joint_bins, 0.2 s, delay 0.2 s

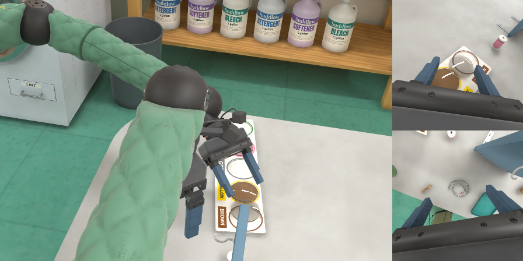R joints 120 73 -104 120 -75 98 -133, 613 -416 253, 0 0 -100, 0 -100 0, 110. L joints 83 13 -93 76 122 -34 135, 871 -282 54, 4 -84 -54, -100 -5 0, 71. Torso joints 566. Camera 339 -894 852, 42 65 -63, 86 -51 5

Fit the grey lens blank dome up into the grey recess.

128 128 128 128 128 128 128 255 128 127 128 128 127 129 129 164 128
